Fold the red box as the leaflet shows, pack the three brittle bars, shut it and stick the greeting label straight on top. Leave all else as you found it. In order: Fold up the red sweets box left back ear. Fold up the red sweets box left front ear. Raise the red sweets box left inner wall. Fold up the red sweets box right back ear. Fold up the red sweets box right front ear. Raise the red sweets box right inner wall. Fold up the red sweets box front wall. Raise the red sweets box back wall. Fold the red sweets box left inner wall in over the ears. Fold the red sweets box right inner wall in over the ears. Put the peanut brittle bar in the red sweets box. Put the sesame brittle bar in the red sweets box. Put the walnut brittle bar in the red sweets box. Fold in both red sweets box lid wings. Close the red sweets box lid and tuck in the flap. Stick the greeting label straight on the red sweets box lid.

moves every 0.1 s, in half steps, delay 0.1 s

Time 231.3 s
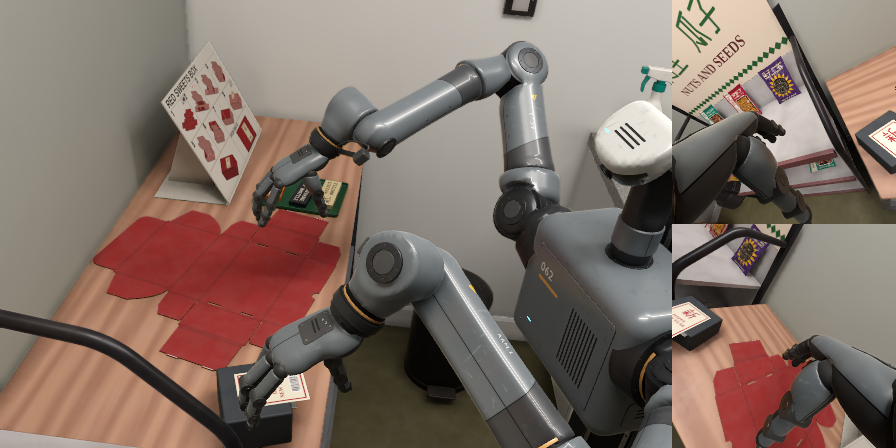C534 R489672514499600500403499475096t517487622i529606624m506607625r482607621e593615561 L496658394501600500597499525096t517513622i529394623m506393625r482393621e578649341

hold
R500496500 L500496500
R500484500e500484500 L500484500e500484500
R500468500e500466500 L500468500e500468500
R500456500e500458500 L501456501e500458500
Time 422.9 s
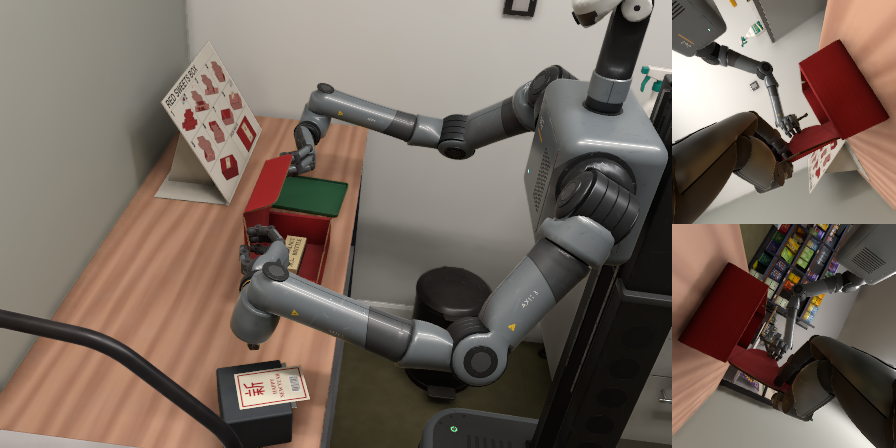C534 R477688582423512437562488422010t517533622i524553624m506566624r486562621e584681620 L469689508439512578423513438001t517460620i524445624m506440621r486441620e565688445

R504498499t504528487i498481490 L504500501t504473487i498526487m500503499r500506498
R504498499t504526487i498477488m500495498r500497499 L504500501i498526487m500504499
R504498499t504527487i498475487m500496499 L507498501
R506500497501504501500 L509498503499496501500t505472486i498527486m500504499r500506498
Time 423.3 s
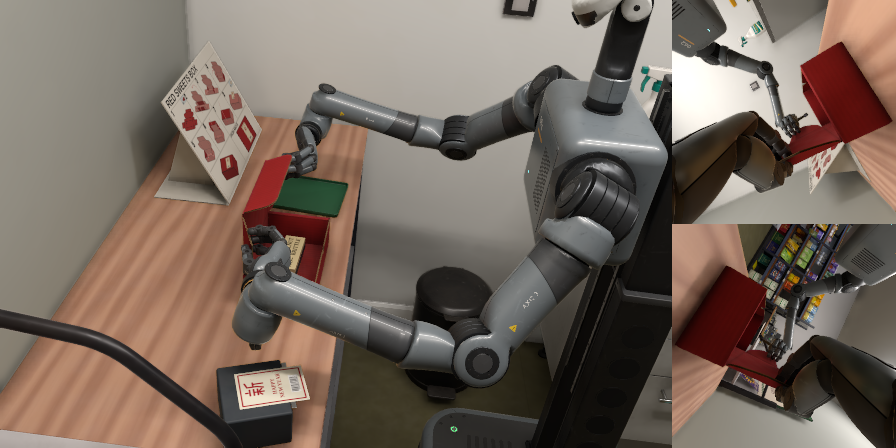C534 R478688582423512437562487422000t517540621i524554624m506558621r486559619e585681620 L470689508439512578423513438000t517460621i524446625m506442621r486442620e566688445

R510498496501508501500t505528486i498474487m500496499 L510500504499490501500
R514500491503514500500i498473487m500495499r500498500 L514500505497486500500
R515498487503518500500e545520513 L517498508497484500500
R517498483503522500500 L519498512496478501500
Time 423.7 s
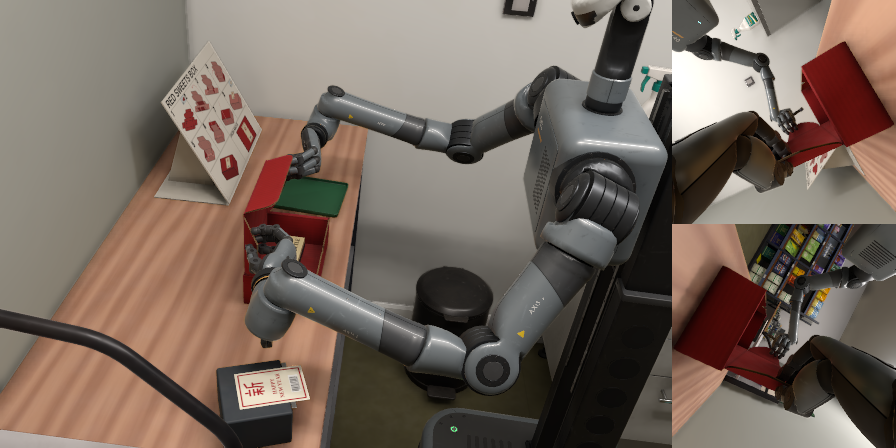C534 R479689581420513442557488419000t516540621i524553625m506557621r486558619e590684621 L472689509434512574427512433000t517460621i524447625m506443621r486443620e571691444

R515498481506526500500t505529485m500496498r500497499 L519498515496474501500
R514498477506528500500 L519498518494472500500e551518488
R512498473506526500500 L517498522494472500500e547514489
R509500470506526500500t505528486i498473485m500496498 L515500525496474501500i498528485m500504498
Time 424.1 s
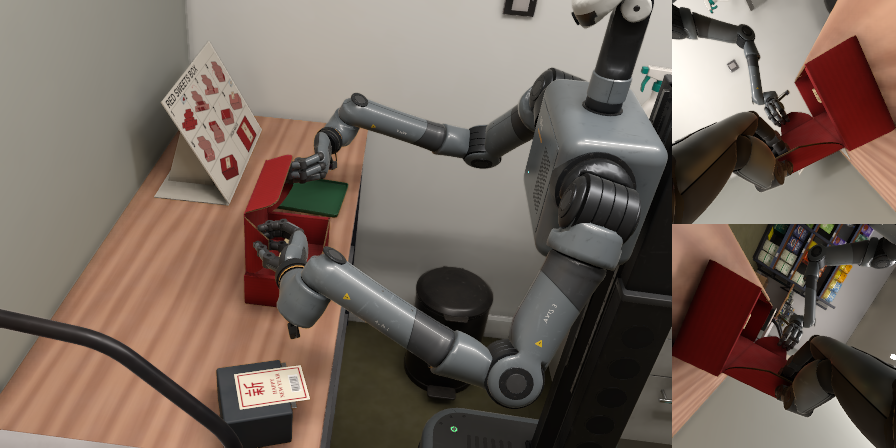C534 R482688577409515461539492408000t517540621i524553625m506556622r487557619e602688623 L476689512420515558442508419000t517459621i524446625m506443621r487444620e581696442

R504500470504528499500 L512500528496474501500
R501500470504528499500 L508500530494472500500t503474487
R497500472504524501500t504526487i498472484 L503500528496474501500
R498500479503514500500 L500500520499484501500
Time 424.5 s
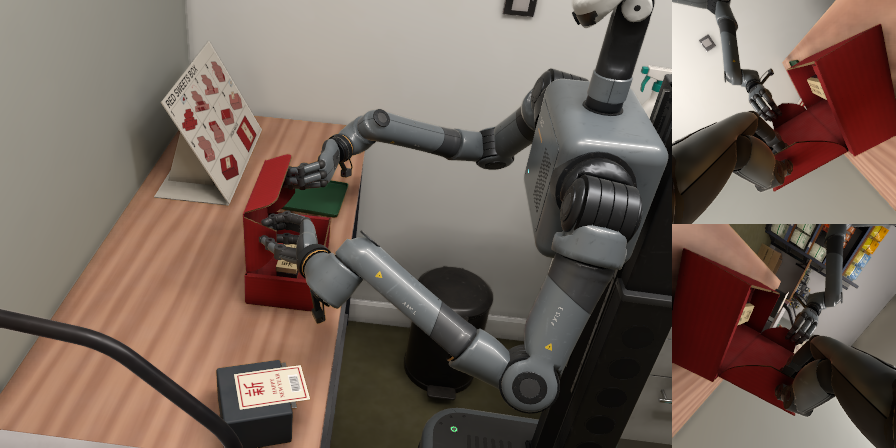C534 R483688572403517481519495402000t517541621i524553625m506556622r487556619e609690624 L477689517410516540460505409000t517458621i524446625m506443621r487445620e589699442

hold
L502500507
L503500506
R503502494501498501500t503523489i498477488 L504502504t503477490i498524488
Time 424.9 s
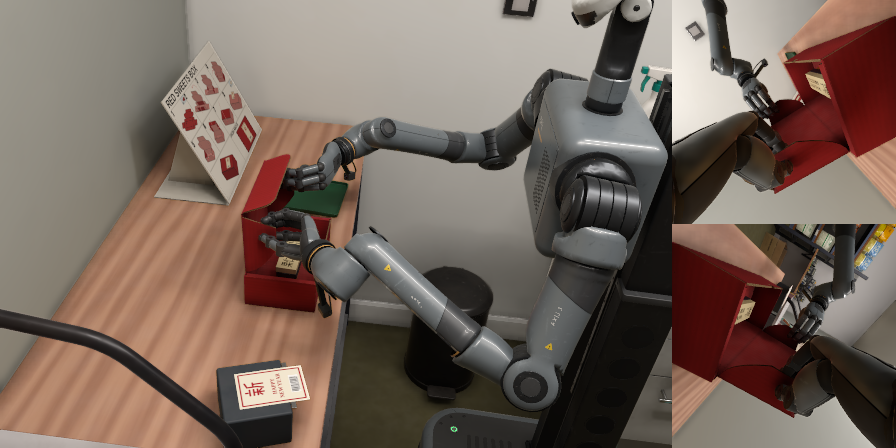C534 R483688571402517486514495401000t517541621i524553625m506556622r487556619e610690624 L477689518408516535465505406000t517458621i524446625m506443621r487445619e591700444

R517508494501502504500t503519492i498479490m500498498r500500501 L516508504500502503500t502482493i498522490m500502499r500502500
R531516494503504506500t502515494i498481491m500499499 L527516501500502506500t501485495i498520491r500501500
R537524494502500507500t502513496i499482492 L534524499499504507500t501487496i498518492m500501500
R534530494502496507500t501511497i499483493m500499500r500499500 L534528499500506508500t501488496m500500499
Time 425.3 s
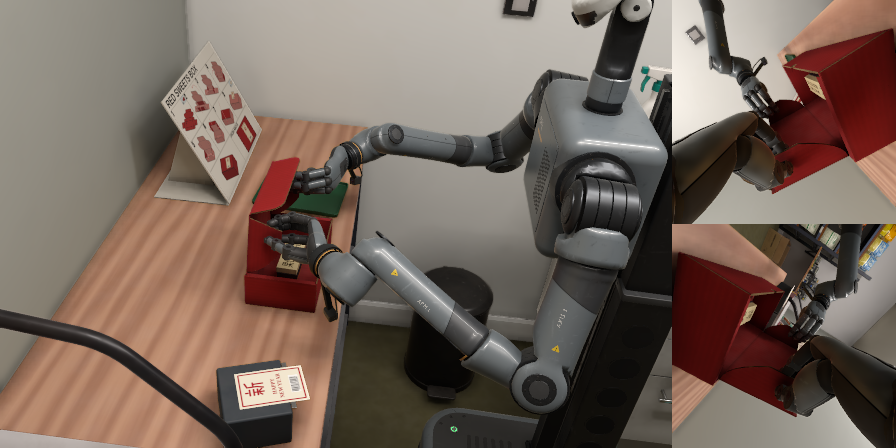C534 R487690570402513488512496401000t517540621i524553625m506556621r487556620e615691624 L481690517407512535465504406000t516460622i524447625m506444621r487445620e594701444

R527534495502494507500t502511497i499482492 L528534500500506508500i499518491m500499500
R524538495502492507500t503511496m500501500 L524536498500508508500t503488495i499517492m500497501r500500501
R521542498502492507500t504511496i499485493m500502501 L523540500500510508500t504488496i499516493m500497502
R517546500503492508500 L518544498500508508500i499514493
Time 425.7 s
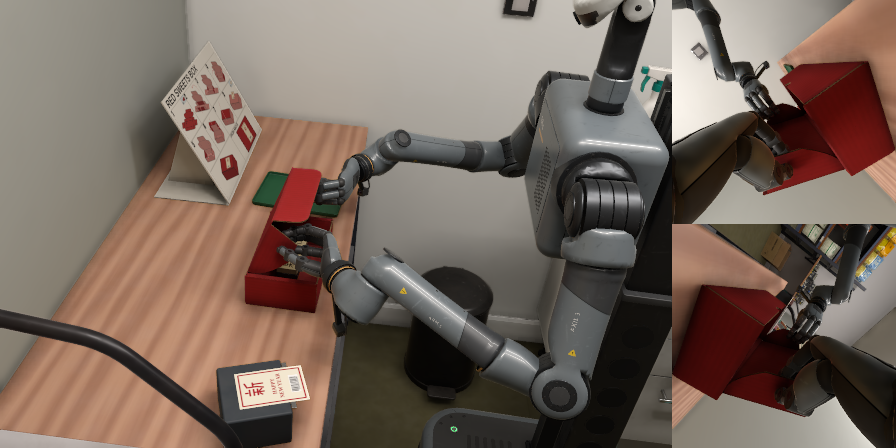C534 R494695569401506485515498401000t515537622i524551625m506556621r487555620e622693622 L488696517408505539461502408001t515463622i524449625m506442621r487445620e602701441

R513548498503492508500t504511497i499487494m500502501 L514548500499508507500i499514494r500502499
R510544498502492507500 L510544501499508507500
R506530497 L504528501t504487496i499513494
R500514497500498500500 L501514501500504500500
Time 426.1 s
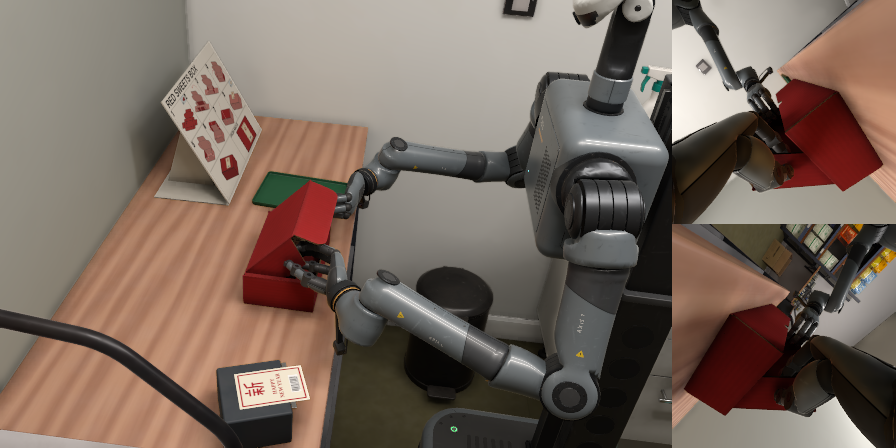C534 R497703569402499480520500402002t515536623i524550624m506558622r487555620e626697617 L491704516410499543457500410002t515463623i524449625m506441622r487446620e606702442

R497506497500498500500 L500506503
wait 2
Rt503509497i499491496
Rt501503499i500497499
Rt500499500i500501500r500501500
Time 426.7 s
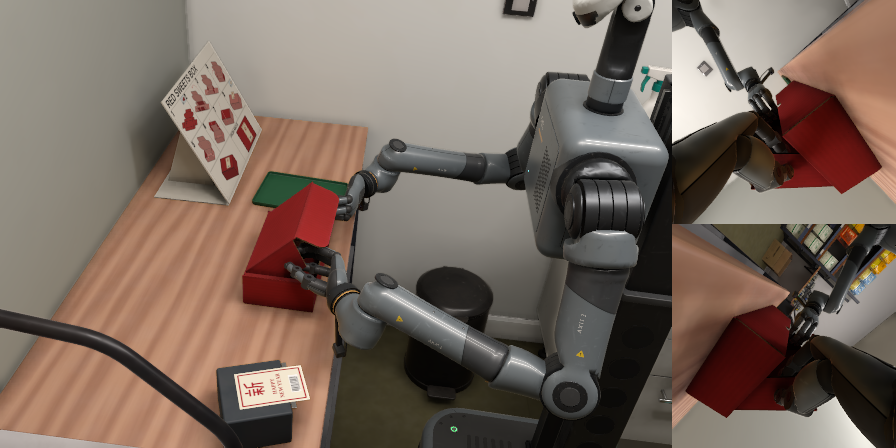C534 R497704569402499480520500402002t515536623i524550624m506558622r487555620e627698615 L491704516410498544456500410002t515464623i524449624m506441622r487446620e606702443

Rt500499500i500501500m500502500r500502500
Rt500499500i500502500m500503500r500503500
Rt501499500i500503500m500503500r500503500 Lt505487496
Rt501495500i501508500m500506501r499506500
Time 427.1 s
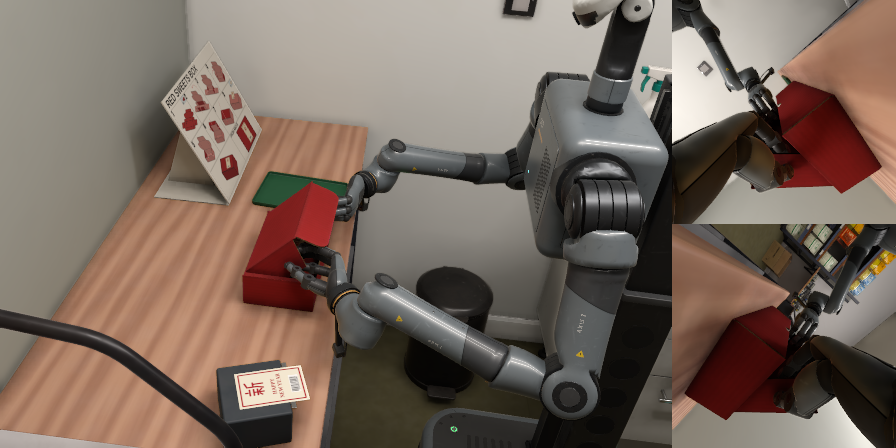C534 R497704569402499480520500402007t514532623i524552624m506560622r486557620e626698616 L491704516410498544456500410002t515464623i524449624m506441622r487446620e606702442

Rt502495500i501512500r499506501
Rt502495500m500503501r500505501
Rt502497500m500500501r500503501
Rt501499500
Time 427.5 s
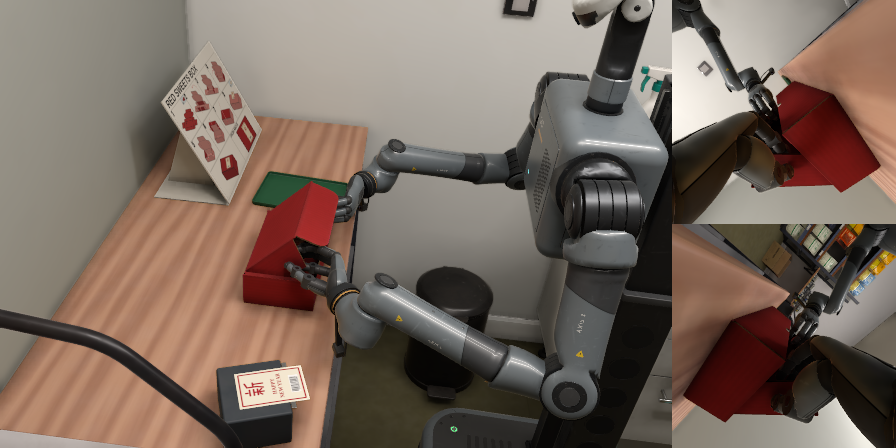C534 R497704568402499479521500402022t516526623i525563624m506565624r486564621e626698616 L491704516410498544456500410002t515464623i524449624m506441622r487446620e606702442

Rt500502500i500501500
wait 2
R521506498
R542512497t500502500e543496505
R557510499
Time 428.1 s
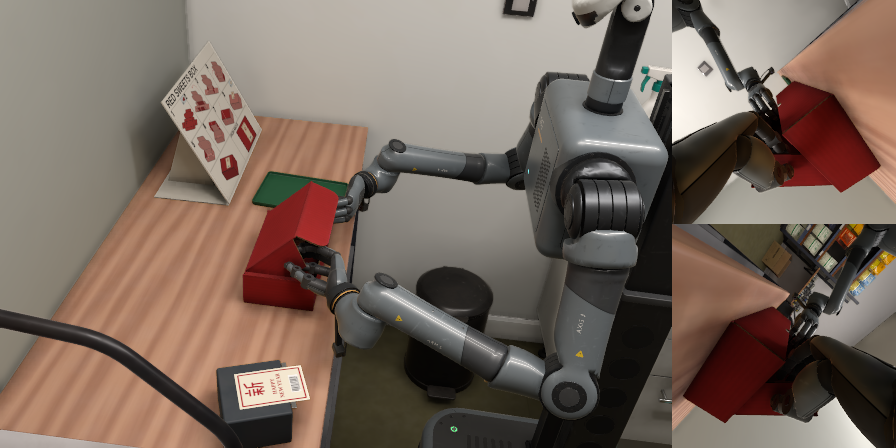C534 R497704569402499479521500402021t517527623i525565624m506565624r486565621e628698615 L491704517410498544456500410002t515464623i524449624m506441622r487446620e606702442

R560504508 Lt506487496
R546498539
R528496569500500497500t500496500i500504500m500504500r500504500
R508490569498500484500t500490500i501509500m500509500r499509500
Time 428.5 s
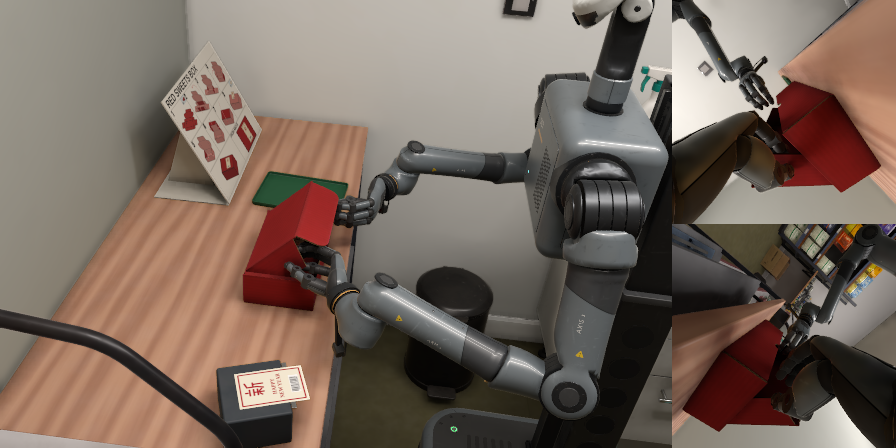C534 R510706572402499480520500402019t517529623i525565624m506565624r486565621e640696616 L491704517410498544456500410002t516464623i524449624m506441622r487446620e606702442

R494482555495502470500t500486500i501514500m500514500r499512500e490462557
R484476546492502465500t500488500r499511500e478454565
R478474540492502465500t500493500
R469474529495502465500
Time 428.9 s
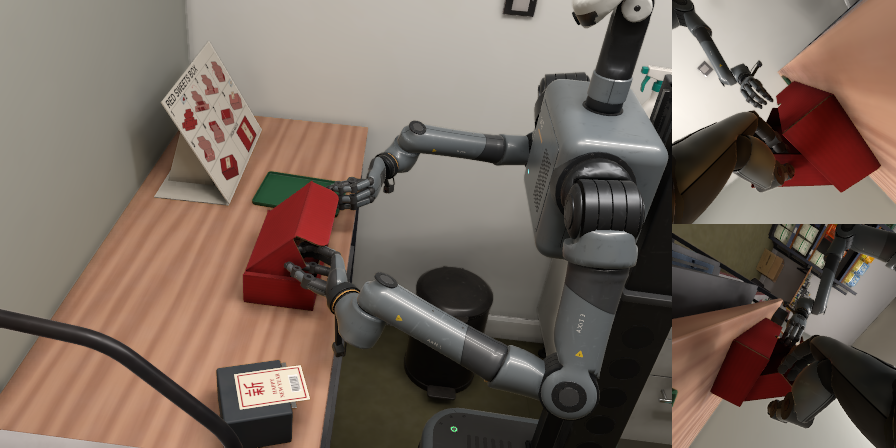C534 R510703585403517480519493402045t517516623i526578624m506578624r485577621e639689626 L491704517410498544456500410002t516464623i524449624m506441622r487446620e606702442

R462472519495502465500
R458470512494502463500r500501500
R455470506494504463500
R453472502494504463500
